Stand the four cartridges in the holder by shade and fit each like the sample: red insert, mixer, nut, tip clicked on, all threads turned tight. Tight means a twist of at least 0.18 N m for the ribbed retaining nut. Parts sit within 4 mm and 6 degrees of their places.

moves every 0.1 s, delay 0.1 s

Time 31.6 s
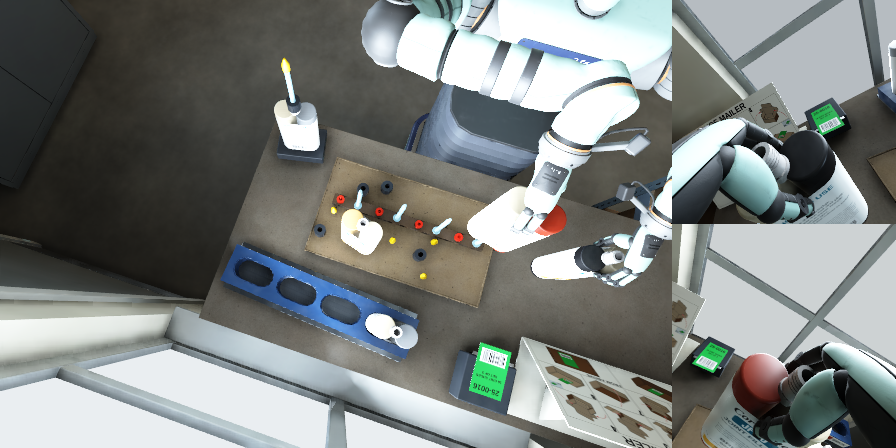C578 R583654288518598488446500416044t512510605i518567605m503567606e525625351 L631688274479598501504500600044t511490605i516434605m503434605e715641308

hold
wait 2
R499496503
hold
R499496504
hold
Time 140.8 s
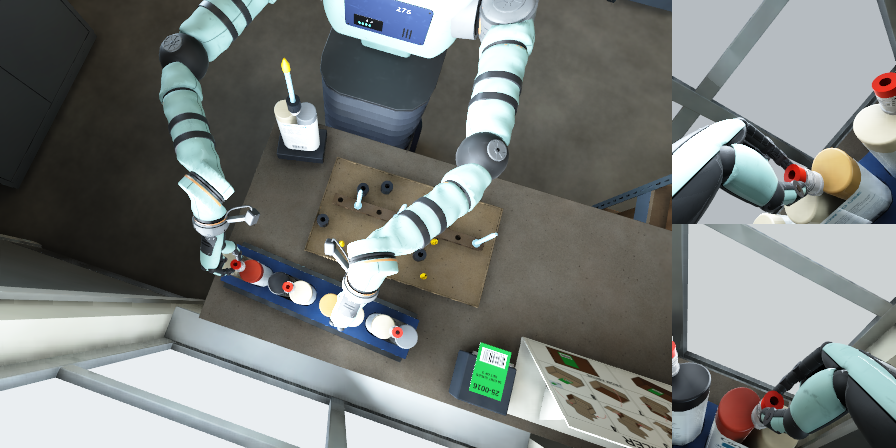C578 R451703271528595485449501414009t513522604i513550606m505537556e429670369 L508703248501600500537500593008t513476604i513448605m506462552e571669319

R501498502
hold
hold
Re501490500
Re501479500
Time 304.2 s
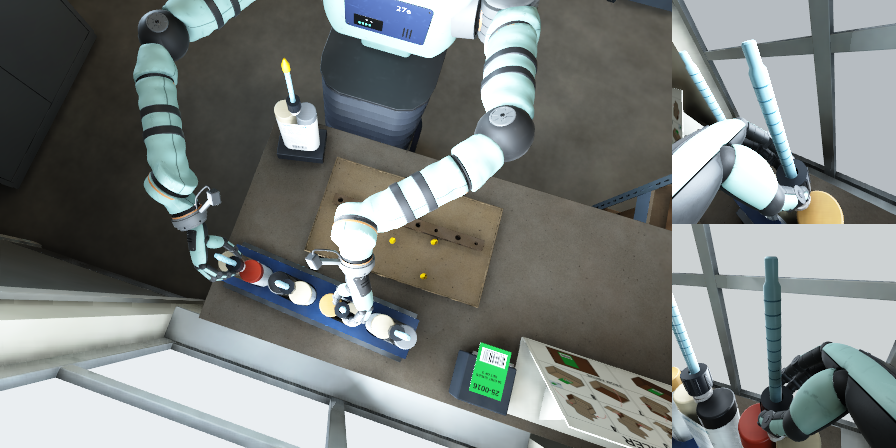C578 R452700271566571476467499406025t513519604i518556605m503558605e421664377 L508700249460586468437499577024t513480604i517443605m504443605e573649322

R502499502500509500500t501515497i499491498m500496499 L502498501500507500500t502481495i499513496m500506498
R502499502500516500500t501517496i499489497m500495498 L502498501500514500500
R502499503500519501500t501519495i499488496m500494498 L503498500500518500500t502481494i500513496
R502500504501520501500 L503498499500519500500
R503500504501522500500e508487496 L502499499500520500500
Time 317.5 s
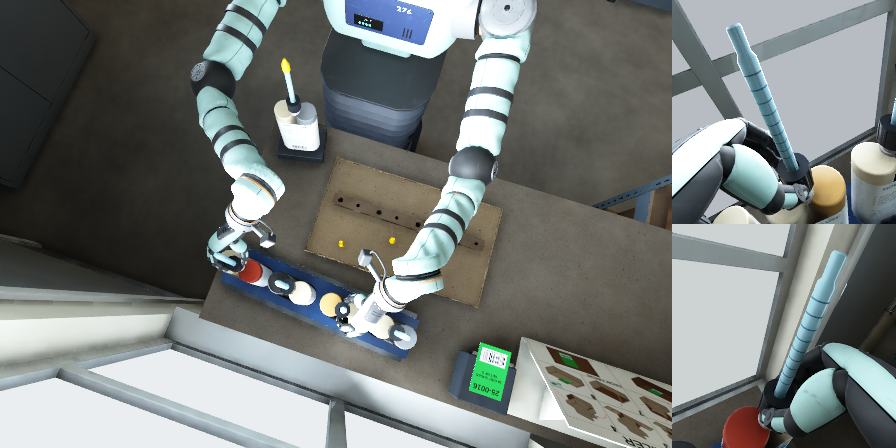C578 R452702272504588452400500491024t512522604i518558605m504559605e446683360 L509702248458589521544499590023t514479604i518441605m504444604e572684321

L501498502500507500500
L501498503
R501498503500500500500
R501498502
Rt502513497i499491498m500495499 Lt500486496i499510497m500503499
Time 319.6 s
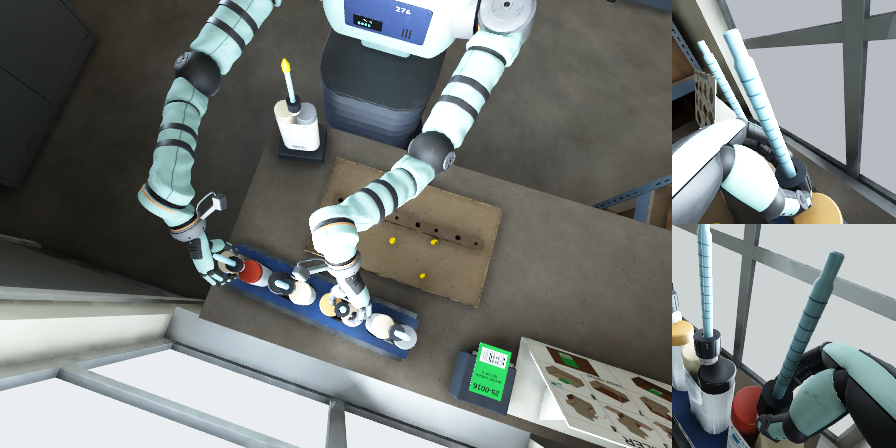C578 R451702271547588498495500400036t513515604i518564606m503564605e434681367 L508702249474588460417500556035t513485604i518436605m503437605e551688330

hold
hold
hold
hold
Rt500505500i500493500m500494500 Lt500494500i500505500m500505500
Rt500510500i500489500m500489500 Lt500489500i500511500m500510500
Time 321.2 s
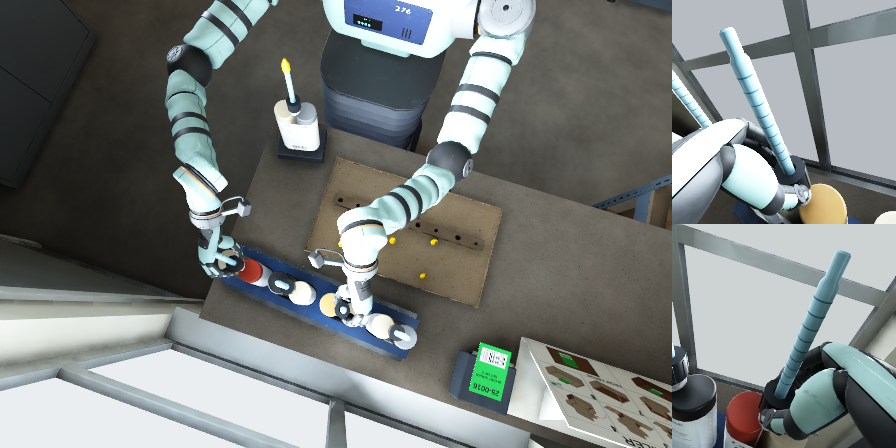C578 R452702272535588469432500427024t512522604i518558605m503559605e429682371 L508702249457589483464500593024t513479604i518442605m503442604e570696325

R505498501499548500500 L502498497501546501500
R505498501500541500500t503516495m501494498 L501498497500545501500
R504498501500525501500 L500498497500542501500
L500498498500536500500
L500498501499522501500
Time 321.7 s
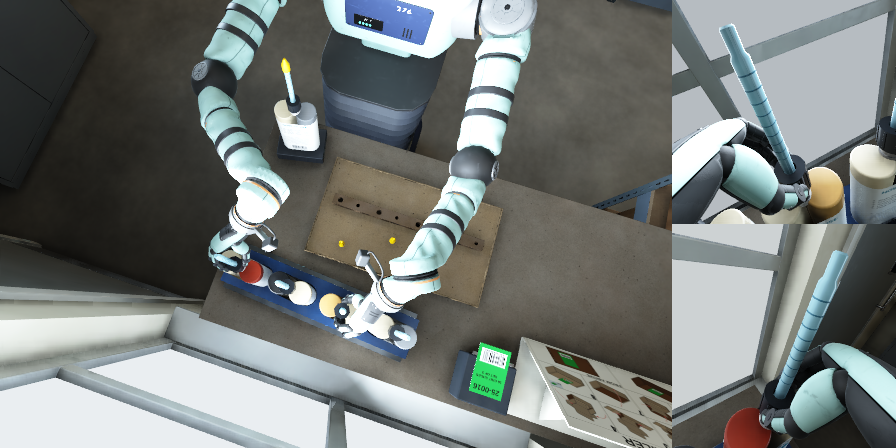C578 R452702271506588453401499486024t512522604i518558605m504559605e443681362 L508702248458589521544499590024t514479604i518442605m504442604e571682321

hold
L501498503500501500500
hold
hold
Lt499483495
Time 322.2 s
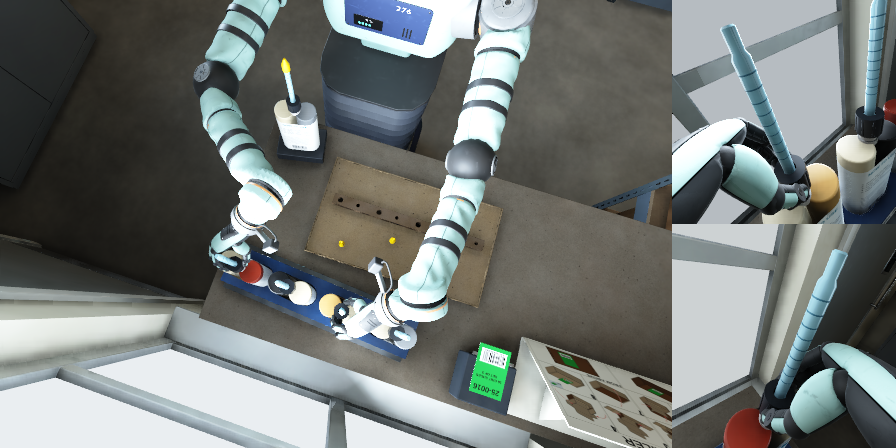C578 R452702271506588453401500486024t512522604i518558605m504559605e443680362 L508702248461588526555500584024t514479604i518442605m504442604e570679321

hold
L502497503
L502497504
hold
hold
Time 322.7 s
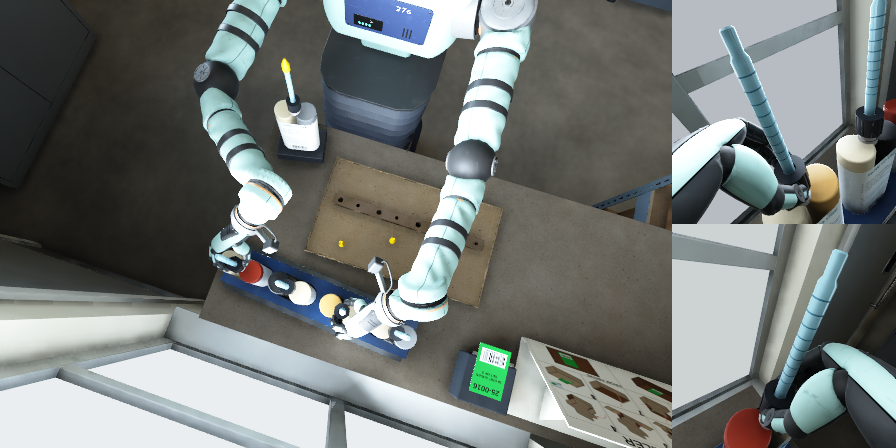C578 R452702271506588453401500486024t512522604i518558605m504559605e443680362 L508702248461588526555500584024t513479604i518442605m504442604e570680321

hold
Rt502508498i499494498m500497499 Lt500491498i500506499m500502500
Rt500501500i500499500m500499500 Lt501500500i500501500m500501500
Rt500499500i500501500m500501500 Lt500501500i500499500m500499500
R501498502500497499500t500499500i500501500m500502500 L502498503500497500500t500501500i500498500m500498500
R499499501500483499500t500498500i500502500m500502500 L503498503501485502500t500501500i500498500m500497500
R498500501500467500500t500497500i500502500m500502500 L503499504501471504500t500502500i500497500m500497500
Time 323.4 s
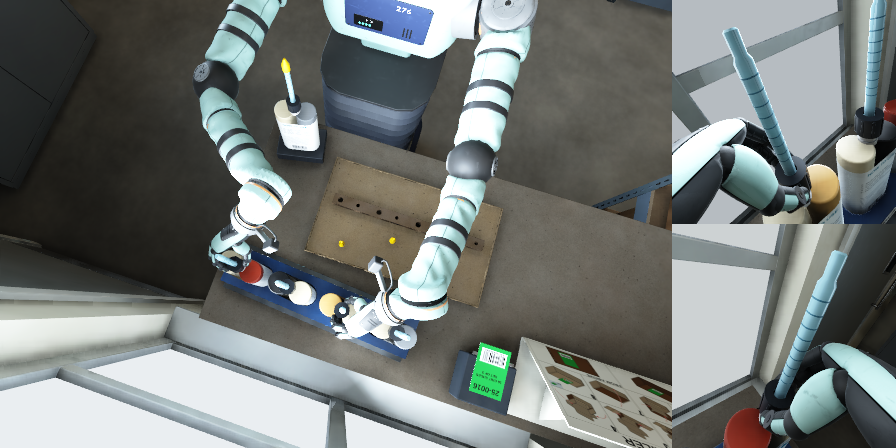C578 R452702271508588453401500484028t512520604i518560606m503561605e442681362 L508702248461588525553500585028t513481605i518440605m504441605e571681321

R496500501500455500500t500497500i500503500m500503500 L502500506501462506500t500503500
R496500501501447500500 L502500507501456507500i500499500
R496499499500445500500t500498500m500501500 L501499507500454508500m500499500
R495498497499445499500t501498500m500499500 L499499506498453508500i499499500
R496498496499449499500 L499500505497452507500m500499500
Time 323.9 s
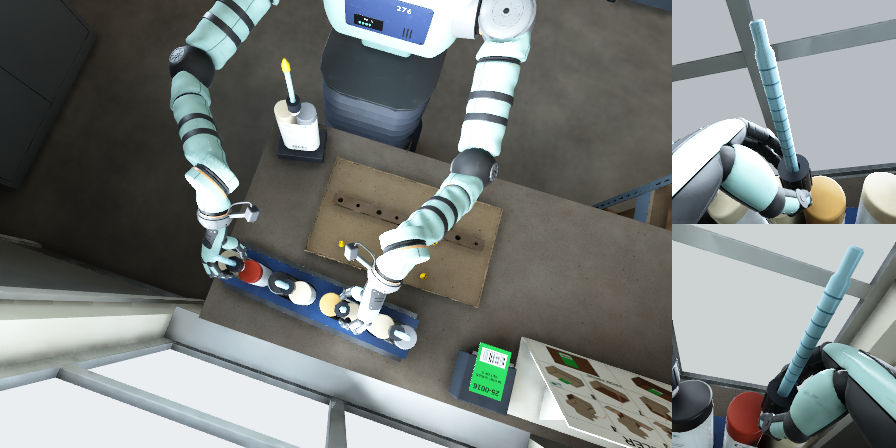C578 R452703271541589480455501411035t512517604i518564606m503565605e429683371 L509702249444582485476501597034t513484605i518438605m504438605e574701326

R499498497499457499500 L498500506497453506500e462499511
R502499500499474499500 L498499506496456505500e460489510
L499498505496462503500e460484510
Rt500500501 L498498504498478501500
L499499503
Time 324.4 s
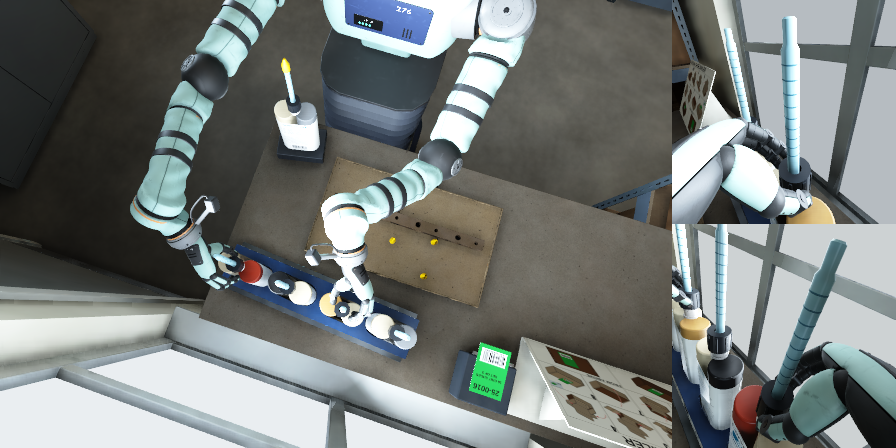C578 R451703270547588502505500400036t513515604i518564606m503563605e437678364 L509702250463575445417500555035t513484605i517437605m504437605e558700331

L501499502500499500500
hold
hold
R502498502
L501499500
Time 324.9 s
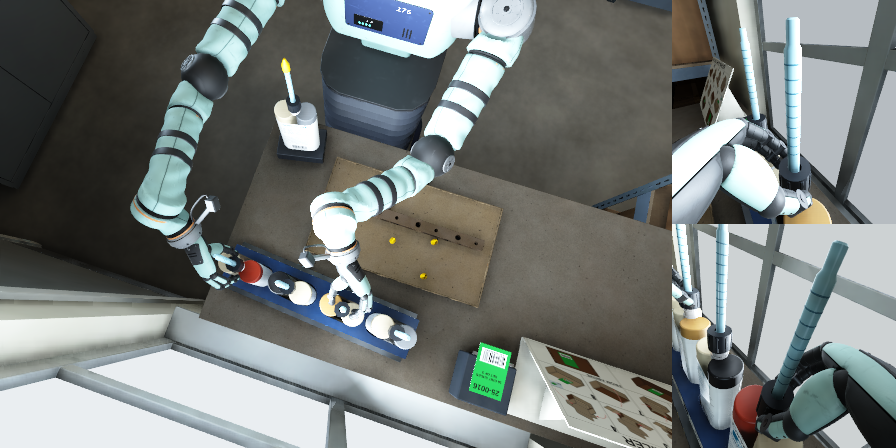C578 R451703270547588502504500400036t513515605i518564606m503563605e437679365 L508702250467574442413500550035t513484605i517437605m504437605e556699331

R502498503
hold
hold
hold
Rt500506500i500494500m500494500 Lt500494500i500505500m500505500
Ri500489500m500489500 Li500511500m500510500
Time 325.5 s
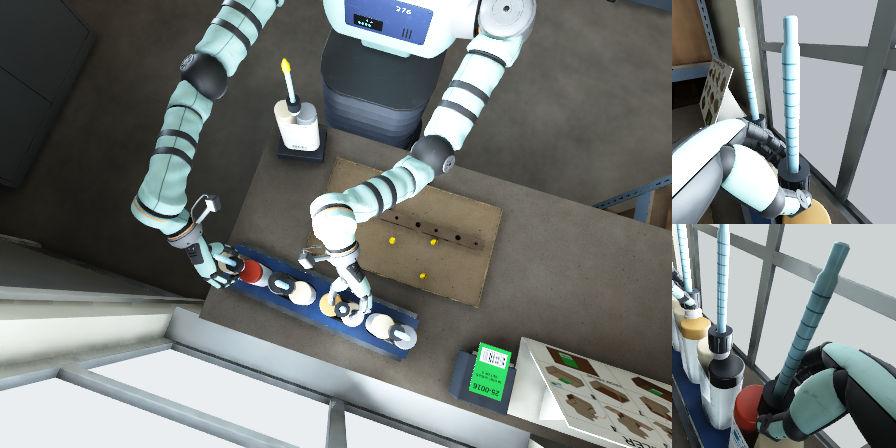C578 R451703271547588502504500400033t513516605i518562606m503562605e437679365 L508702250467574442413500550033t513483605i517438605m504438605e556698331

Rt500507500i500494500m500495500 Li500507500m500507500
Rt500501500i500494500m500495500 Lt500501500i500499500m500502500
Rt501509498i499495499m500498499 Lt500492498i500504498
R501498502500503500500t501517495i499491497m500496498 L501499500500503500500t501484496i500509498m500503499
R501498503500517501500t502523493i499488495m500494497 L502499499500517500500t502479494i500513497m500505498
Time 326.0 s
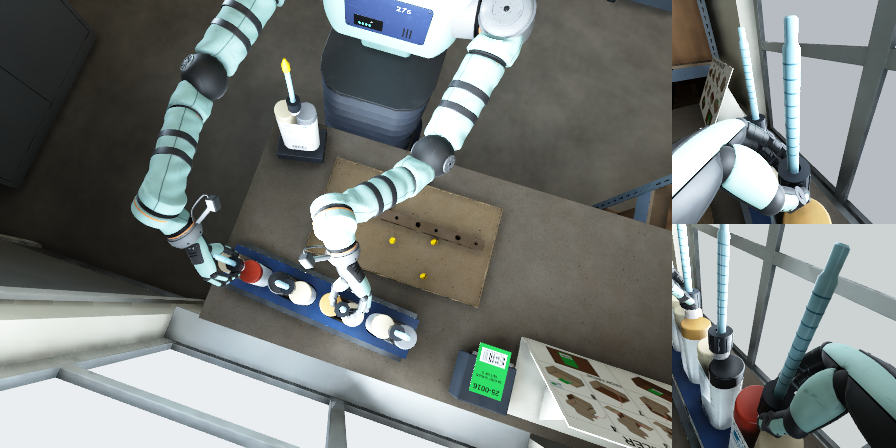C578 R451703271547588501503500400025t512519605i518556606m503556605e436679365 L508702250466574443414500551025t513480604i518442605m503442605e557699331

R501498504500533501500 L504499498500533500500m500506498
R503499506500545500500i499486496m501492498 L506499498501546500500i499514496
R505499505500552499500 L505499497501553500500e558500485
R505499504500555499500 L504500496500556501500m500506498
R505499503499555500500 L504500495501555501500
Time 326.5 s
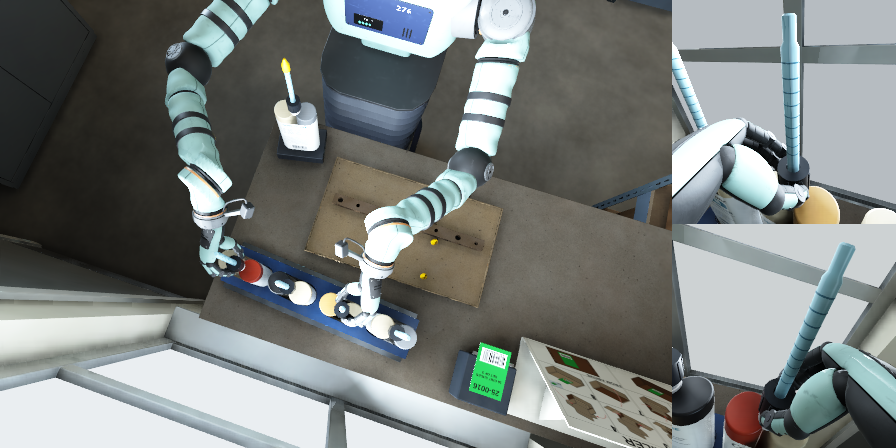C578 R452703272533588466427501431024t511520604i518557606m504557606e428681371 L509703249435575488481500598024t513479604i518442605m503443605e582701325

R504499502499551500500 L503499494500550501500
R504498501500544500500 L501498495500543501500
R503498501501526500500 L500497498500526502500
hold
R502498503500502500500t505520494m500491496 L501497503499502500500
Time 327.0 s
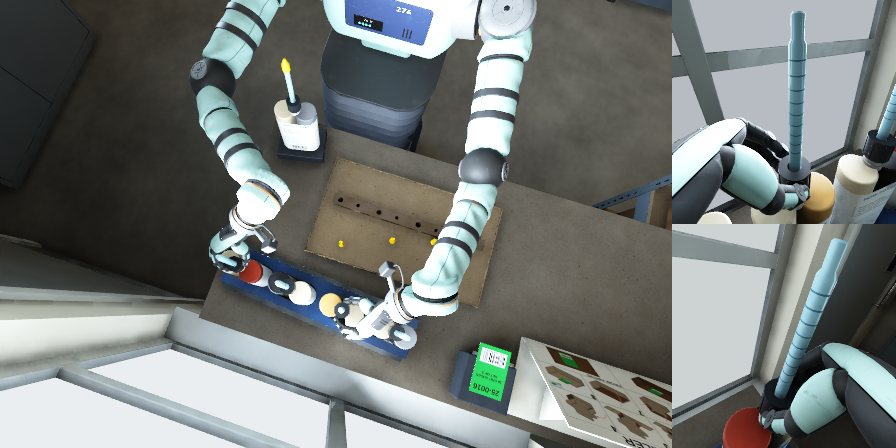C578 R452703271507588453401500486024t511520604i518557606m504557606e441679362 L509703248439574528541500591023t514479604i518442605m503443605e579689321

Lt500481494
L502498502500500500500
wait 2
L501498502
Rt502511498i500493498m500496499 Lt500490498i500507498m501503499
R501498501500499500500t500501500i500499500m500499500 Lt501500500i500501500m500501500
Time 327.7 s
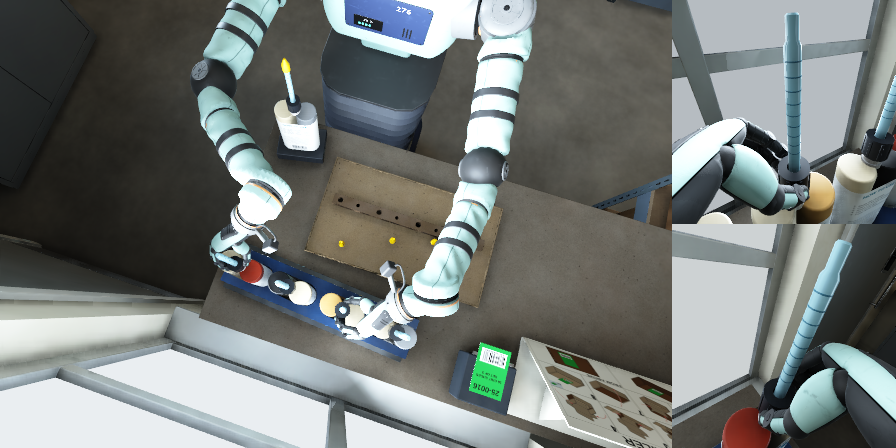C578 R452703272506588453401500487024t512520605i518557606m503557605e442680362 L509702248439575528542500591024t513479604i518442605m503443605e579689321

Rt500499500i500501500m500501500 Lt500501500i500499500m500499500
Rt500499500i500502500m500502500 Lt500501500i500498500m500498500
R501498501500491500500t500498500i500502500m500502500 L502498502500490500500t500501500i500498500m500497500
R499499501500475500500t500497500i500502500m500502500 L503498504500474499500t500502500i500497500m500497500
R498499501501460500500t500496499i500505499m500505499 L501499507500460499500t499504500i500497500m500496500
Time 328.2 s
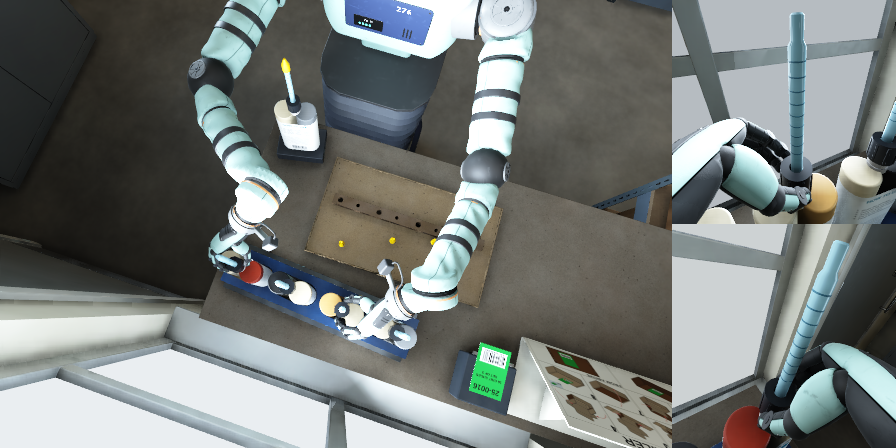C578 R452703271514588455405500469031t512517605i518560606m503561606e437680365 L509703248436575516524500597030t514483605i518439606m503440605e584694322

R497499501501450499500m500505499 L498499509500452500500e499524509
R496499500500446499500t501499500i500502500 L497498508500447501500t499502500m500498500e475518510
R495498498500445499500m501500500 L496498506499444501500e455508511
R496497497499448499500m500499500 L496498505499446500500
R498497496499452499500 L497498504499451500500
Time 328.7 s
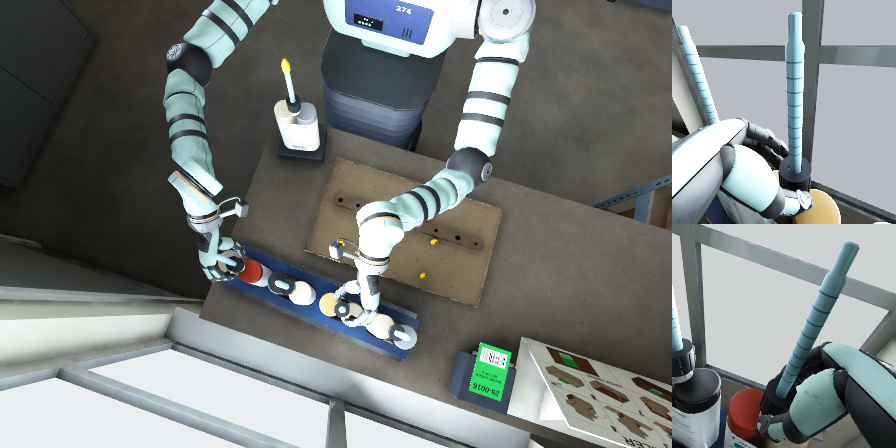C578 R452703271543589484464501407037t513515604i518564606m504565605e428681372 L509702249446574461441500581036t513485605i518437606m503437605e576702326

R502498498499464499500 L498499504500465499500
R504499501499483500500 L499499504500483499500
R504498503499496501500
hold
hold
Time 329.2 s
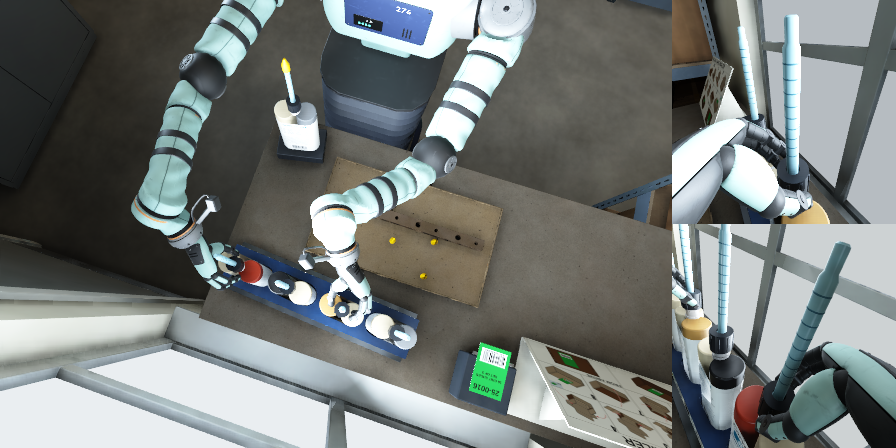C578 R452703271547588502505500400037t513515605i518564606m503564605e437678365 L508702250467574441413500550036t513485605i518437606m503437605e557698330

Rt500506500i500494500m500495501 Lt500493500i500506500m500505500
R501499501t500511500m500489501 Lt500489500m500510500
Ri500493500 Lt500494500i500506500m500505500
Rt500498500i500493500 Lt500498500i500502500m501500500
Rt500507498i500495499m501497498 Lt501491498i500506499m501502499
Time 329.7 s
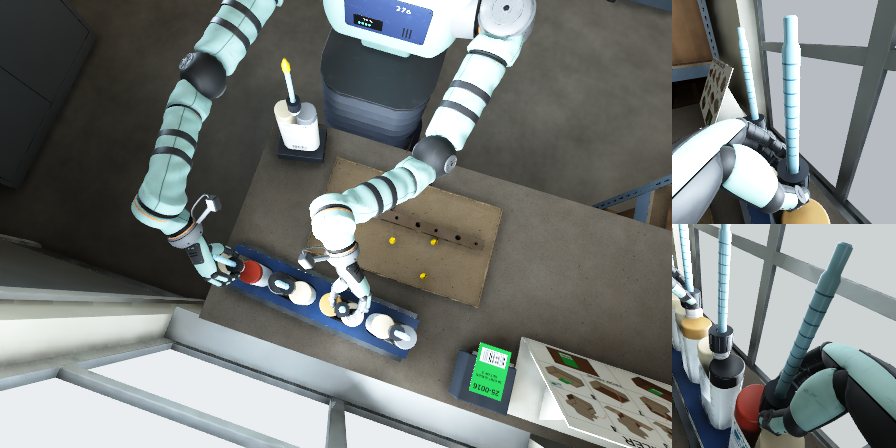C578 R451703271547588502505500400026t513518605i518557606m503557607e437678365 L508702250467574442413500550027t513481605i518441606m503441606e557698330

R501499502500503500500t501516495i499492497m501496497 L502499500500503500500t501484495i499510497m500505498
R501498503500516500500t502523493i499490496m500495497 L503499499500517500500t502479494i499513496m500507498
R501498504500530500500 L504499499500534500500t501482495i499511497m500506498e545513487
R503498505500540500500i500488496m500492497 L505499498501546500500t501481494i500511497e558508484
R505499505500546500500 L505500497501553500500e557499485
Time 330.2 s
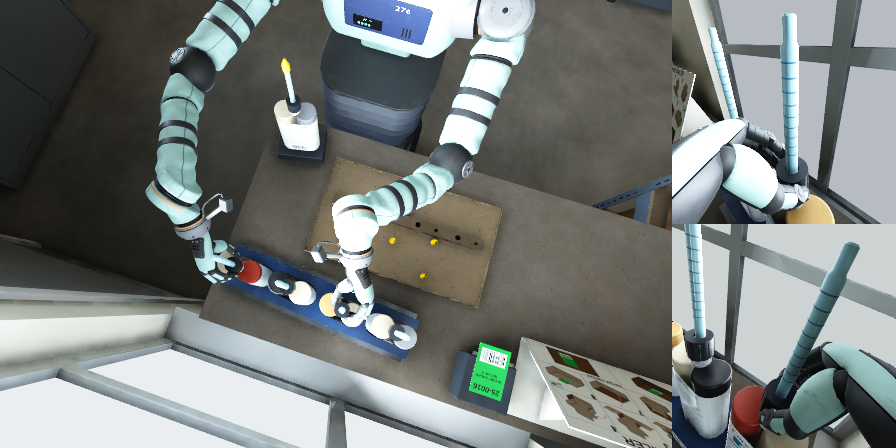C578 R451703271544589484465500406023t513521604i518556605m503558605e428681372 L508702249446575462443500582024t513479605i518443605m503442605e573702326

R505499504500549499500 L504500496501556500500
R504498502500549499500 L503499496501555501500
R503498501500545500500 L503498495500551502500
R504498501500539500500 L502498495500544502500
R503497502500524500500 L501498499499526502500
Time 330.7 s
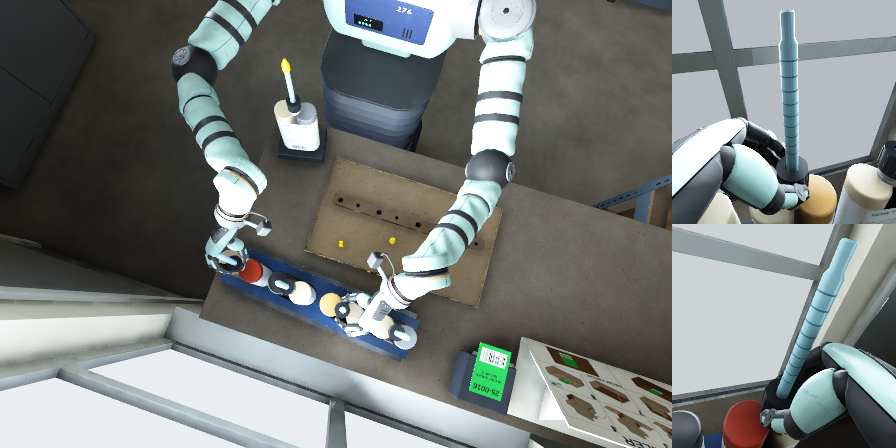C578 R452703271520588457409500458023t512521604i519556605m503558605e432678368 L509703248437575519527499596024t514479604i519442605m503442605e584695322

L500498502499509501500
hold
Lt499485496i499510497
Lt499488497i499508498m500504499
L502498502
R501498501t504519494 Lt499487497
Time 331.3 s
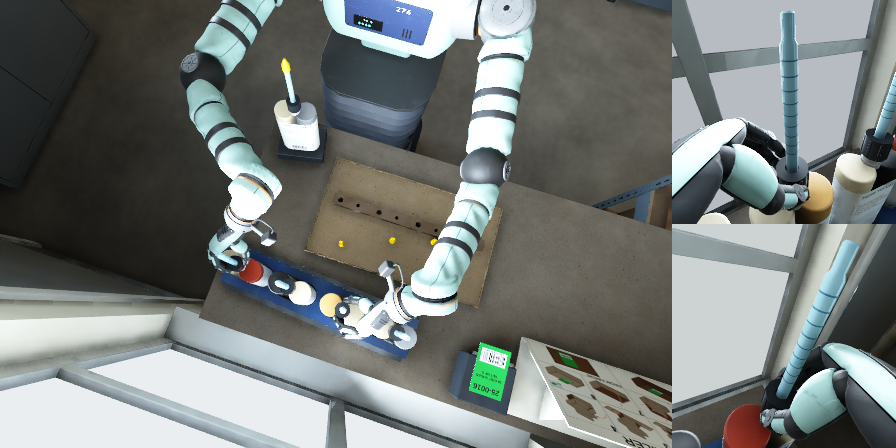C578 R452703271514588455404500471023t512521604i519556605m503558605e437678365 L508703248440575528542500591024t513479605i518442605m503442605e580689320

hold
hold
Rt503515496i499491497m500493498 Lt500490497i499506498m500503499
Rt501505499i499497499m500498499 Lt500497500i500502500m500501500
Rt500499500i500501500m500501500 Lt500501500i500499500m500499500
R501498501500498500500t500499500m500501500 L502498502500497500500t500501500i500499500
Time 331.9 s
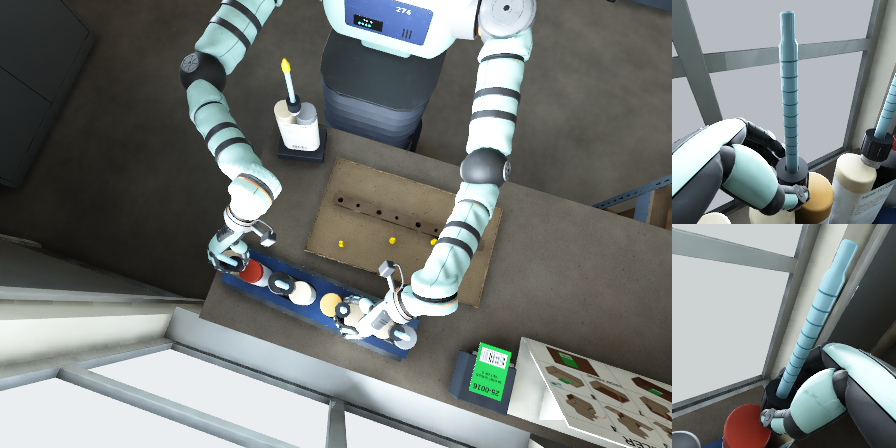C578 R452703271514588455404500470024t512521604i518557605m503558606e437678365 L508703248440575528542500591025t513480605i518442605m503442605e580689320

R500498501500487500500t500498500i500501500m500501500 L502498503500485499500t500501500i500498500m500498500
R499498501500474500500t500498500i500502500m500502500 L502498504499472498500t500502500i500498500m500497500
R498499501500465500500t500495500i500505500m500505500 L501498507499463497500t500504500i500496500m500496500
R497499500499460500500t500496500i500505500 L499498508500458497500
R497499499499457499500i499503500m501502499 L498498506500455497500
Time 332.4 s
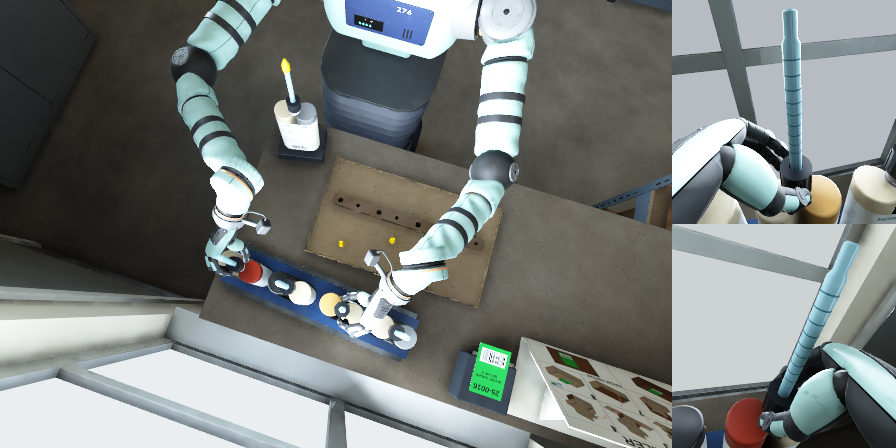C578 R453703271531589465425500434034t512516604i519562605m503564606e428680371 L509703249437577499497500600034t513484605i518438606m503438605e586696322

R496499498500458499500t501499500m501500499 L497498504501453497500t499500500
R497499498500461500500m500499500 L497498504501453497500
R499499498499466500500 L497498504502454497500
R501499500499480500500 L497498504503457497500
R502499502 L497498504502463497500
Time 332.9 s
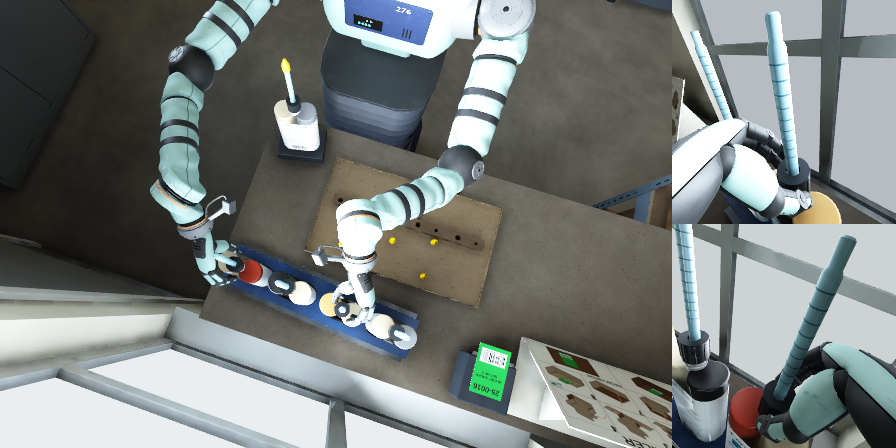C578 R451703270547588493485500401037t513515604i518564605m503564605e431681369 L508702249462580454422499563036t512485605i518436606m503437605e560692327

L499498505501478498500
R501498502500500500500 L501499505501492499500
hold
hold
hold
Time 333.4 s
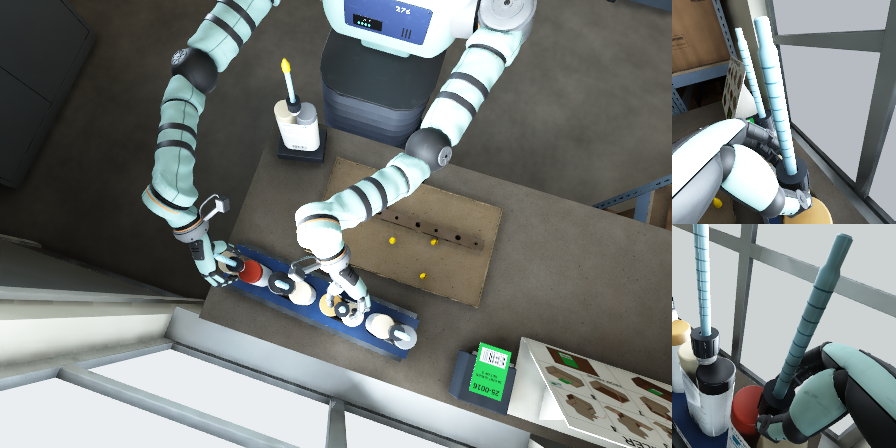C578 R451703271547588494487500401037t513515604i518564605m503564605e431681369 L508702249477582447408500540036t512485605i518436606m503437605e551686329

hold
hold
R501499502 L501498503
hold
hold
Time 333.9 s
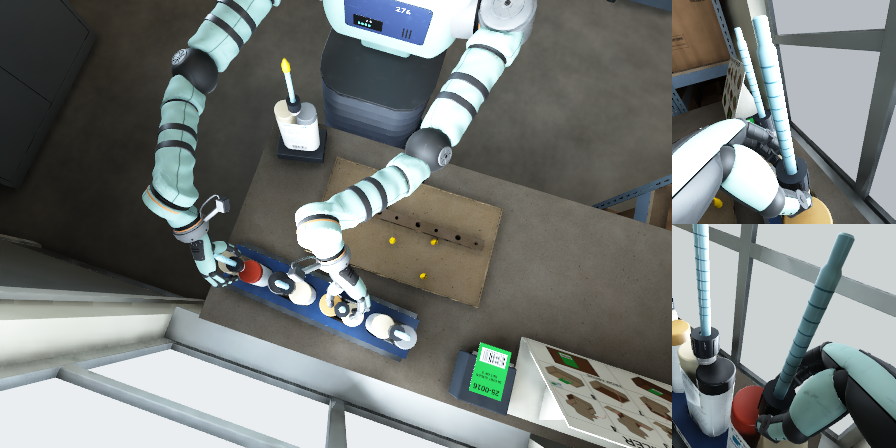C578 R451704271547588494487500401037t513515604i518564605m503564605e431681369 L508702250477582447408500540036t512485605i518436606m503437605e551686330

hold
Rt500505500i500494500m500494500 Lt500494500i500506500m500505500
Rt500511500i500489500m500489500 Li500511500m500511500
Rt500504500i500497500m500499500 Lt500494500i500506500m500505500
Rt501511497i500496498m500500498 Lt500498500m501500500
Rt502521493i499490496m501496497 Lt501487497i499508498m501502499
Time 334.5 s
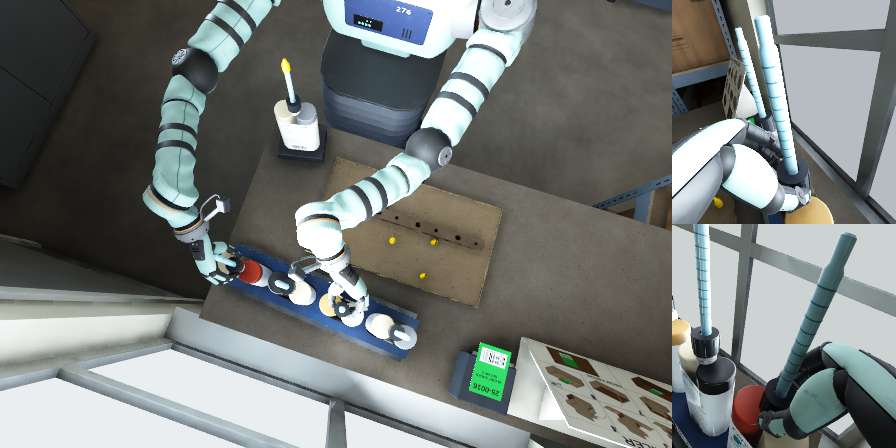C578 R451704271547588494487500401027t513519605i518558606m503559606e431681369 L508702250477582447408500540026t512481605i518442606m503442606e551686329

Rt502526491i499485495m501493497 Lt502476492i499515495m500507497
Rt502523492 Lt503474491i499518494m500509497
R501497502500503500500t502525491i500482494m500489497 L503498502500503500500t502479493i499515495m500507497
R501498503500515501500i500481494 L504498501500515500500
R502498504500528501500t503526490 L505498500500529500500
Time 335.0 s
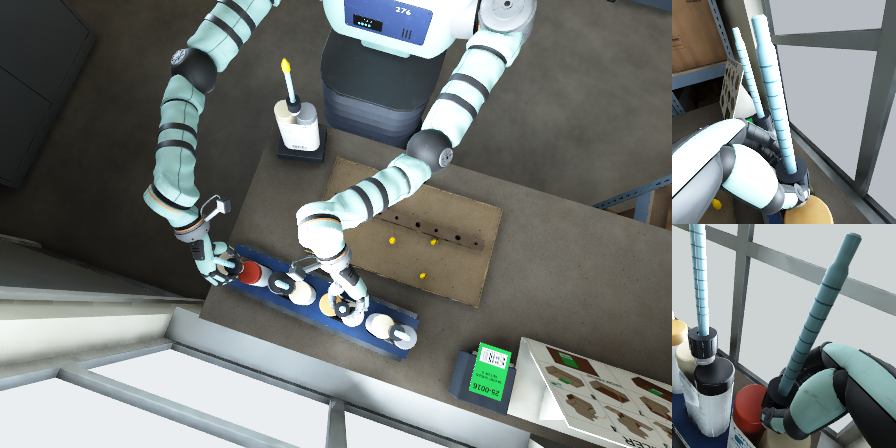C578 R451704270547588492482500402023t513522604i518557605m503558604e431681369 L508702250475582449410500544023t513479605i518443606m503442605e552687329

R503498505500535500500 L506498500500540501500t502478492e552521485
R504498504499534500500 L506499499500546501500t502475491i499517494m501507498e557512486
R503498502499522500500 L505499498500548500500t502472490i499518494m501508498e551503489
L504498497500549500500t502471489i499519493m501509497
L503499497500549500500m500509497
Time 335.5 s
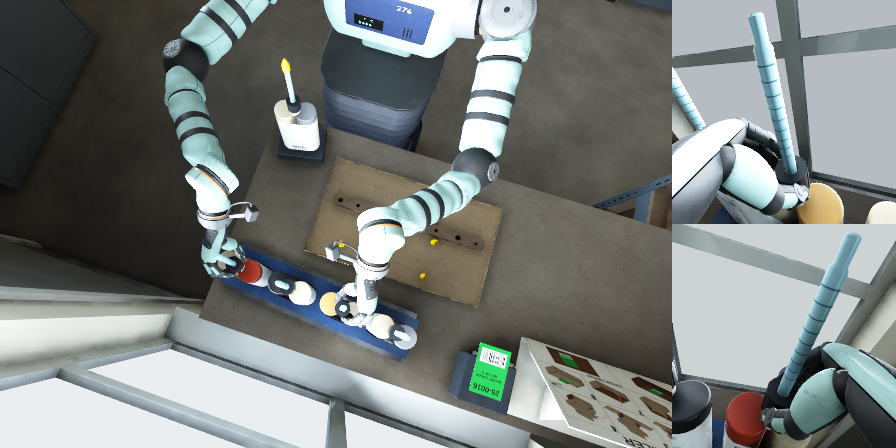C578 R452704271536588470437499422023t512522604i519556605m503558605e427679373 L508703250445583487477500597023t513479604i518443605m504443605e581695322

L503498496500548501500
L503498496500544501500
L502498497500537501500
L500498500500523501500
hold
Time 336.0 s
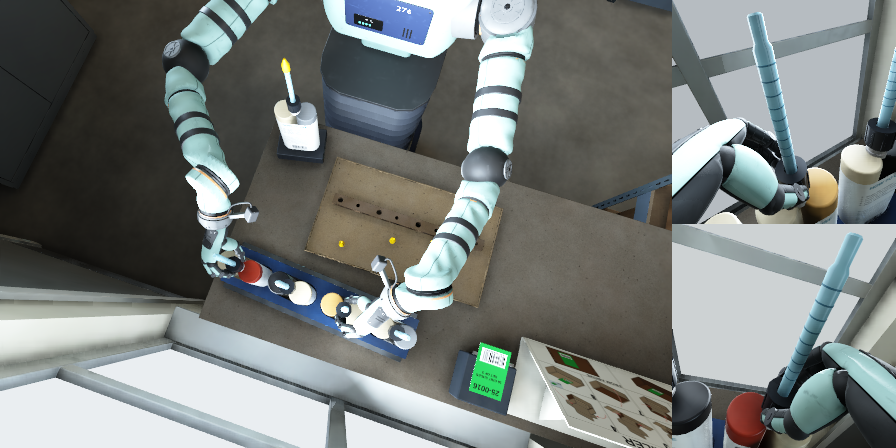C578 R452704271536588470437500422023t512522604i519556605m503558605e427679373 L509703249449582525545500589023t513479604i518443605m503443605e580687320

L502498502
Lt501478492i499514495m501506498
Lt501480494i499513496
hold
Rt502514496i499491497m500495498 Lt500489497i500507498m500503499
Rt499500500i500499500m500499500 Lt500499500i500501500m499500500
Rt500499500i500501500m500501500 Lt500501500i500499500m500499500
Rt500499500i500501500m500502500 Lt500501500i500499500m500499500
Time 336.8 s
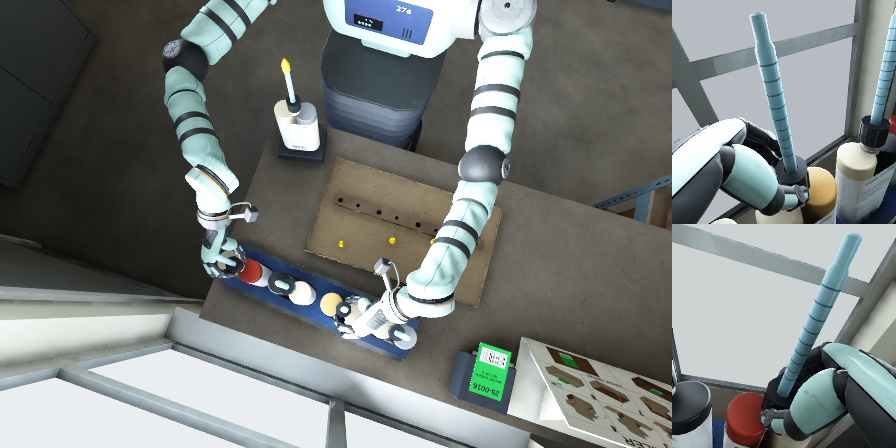C578 R452704271536588470437500422025t512520604i519557605m503559605e427679373 L509703249450582527547500588026t513481605i518442606m503442605e578684320

Rt500499500i500502500m500502500 L502498502500492500500t500501500i500498500m500498500
R501498501t500498500i500502500m500503500 L502498504500477500500t500502500i500498500m500497500
Rt501494500i500505500m500504500 L502498506500465500500t500505500i500496500m500496500
R501497501t501495500i499504500m500502500 L501499507500458500500t500504500
Rt501497500 L499499506500454501500t500502500i500498500
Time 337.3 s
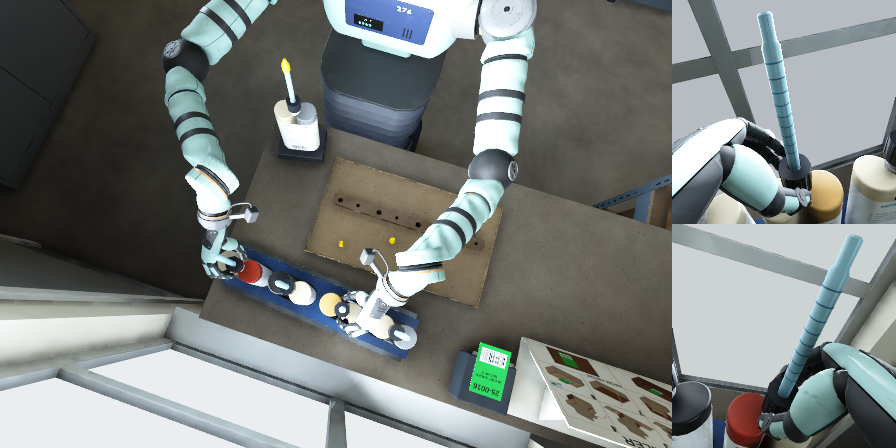C578 R452704271536588470437500422035t513515604i518562605m503564605e427679372 L509703249444583501502500600035t513485605i518436606m503437605e585693321

L497499506500452501500
R500499501t500501500 L497498505500451500500
L497497504500451500500
L497498504500454500500
L497499504500458499500
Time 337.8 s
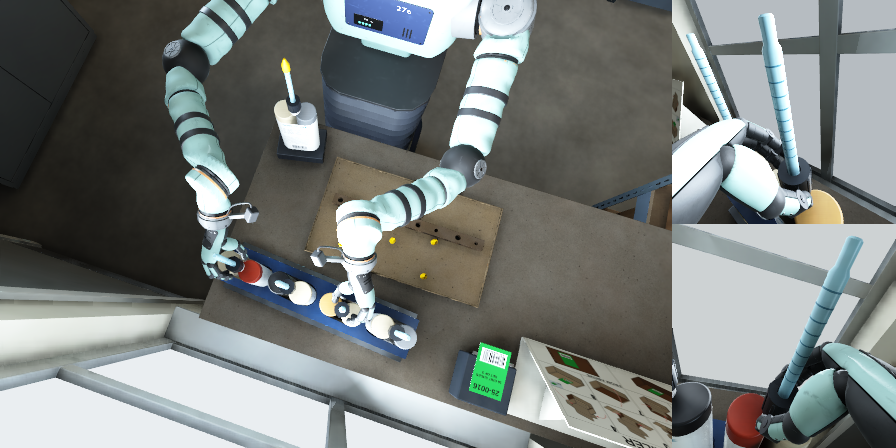C578 R452704271536588470437500422036t513515604i518563605m503563605e427679372 L509702249462582456423499564036t513485605i518436606m503437605e564692325

L498499504500469499500
L500499504500485499500
hold
hold
L502499502
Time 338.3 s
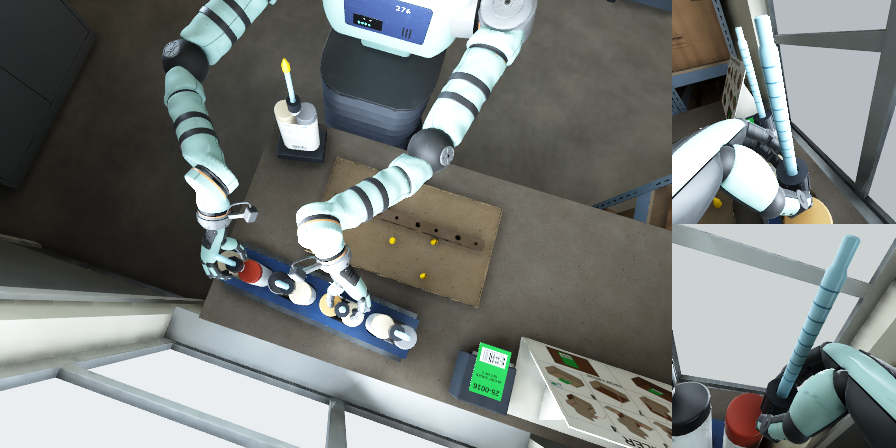C578 R452704271536588470437500422036t513515604i518563605m503563605e427679372 L508702249477582447408500540036t513485605i518436606m503437605e552686329

hold
Rt500502500i500497500m500497500 Lt500496500i500504500m500502501
R501498501500501500500t500508500i500492500m500492500 Lt500494500i500510500m500508501
R501498501t500501500i500498500m500499500 Lt500494500i500506500m500510500
Rt500508499i500496499m500498499 Lt500495500i500507500m500506500
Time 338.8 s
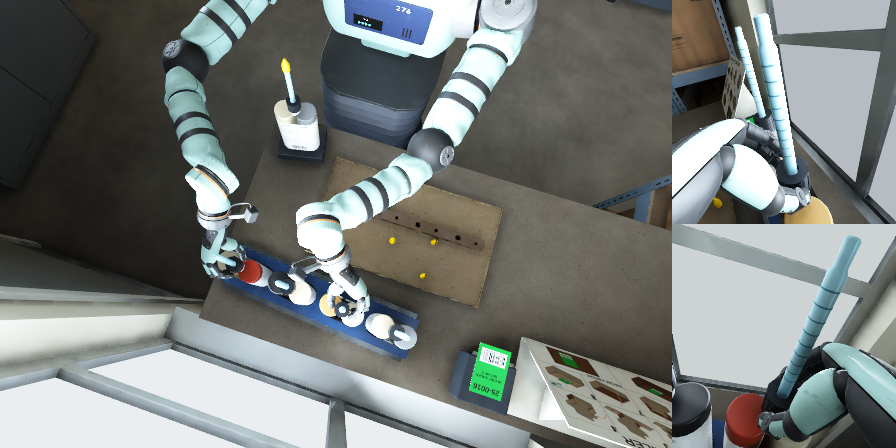C578 R452704271536588470436500423027t513519604i518558605m503559605e427679372 L508703249477582447408500540027t513482605i518442606m503442606e552686329

Rt501514497i500493498m501497499 Lt500496499i499505499m500501499
Rt501519495i499489497m501494498 Lt501488497i499509497m501503498
R501498502500502500500m500494498 L501499502500503500500t501481495i499512496m501505498
R501498502500513500500i499489497m500493498 L502499501500515500500t502480494i499513496m500506498
R502498502500526500500 L504498500500529500500m500506498
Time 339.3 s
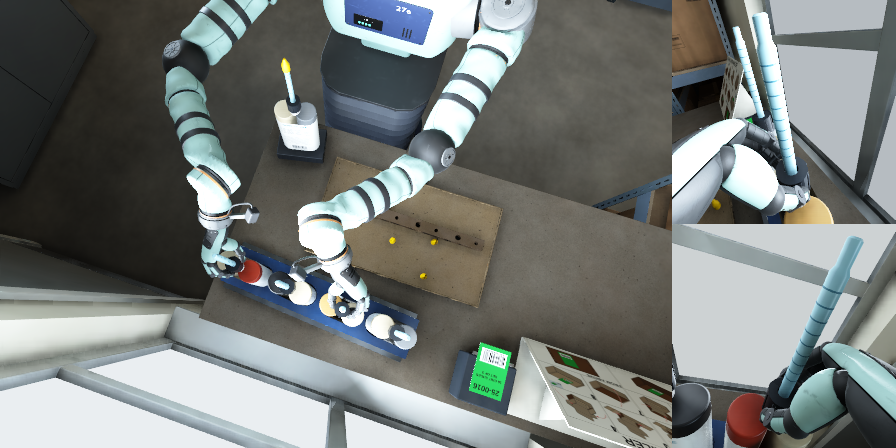C578 R452704271535588469433500425023t513522604i517557605m503559605e427679372 L508703249475582448410500544024t513480605i518443606m503443605e553686329

R504498501500536500500 L505499499500540500500
R505499501500540500500 L505499498500546500500t501481495e555510485
R504498501500539501500 L504499498501548500500
R503498501500534501500 L503499497501548500500
R503498501500521500500 L502499497500549501500
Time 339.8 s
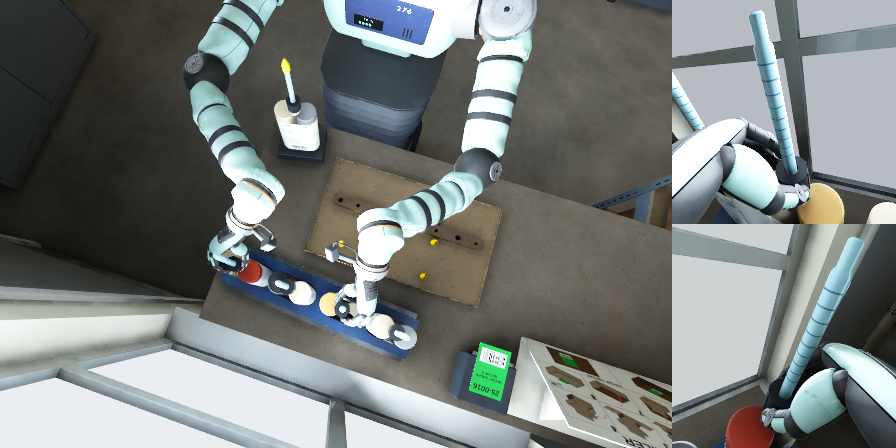C578 R452704270505588453401500488023t512522604i517556605m503559605e442677362 L508703249445583487477500597024t514480605i518443606m503443605e581694322

L501499497500548501500
L500498497500544501500
Rt504517495i500490497 L500498497500537501500t499481494
L499498500500522501500
L500498502500508501500
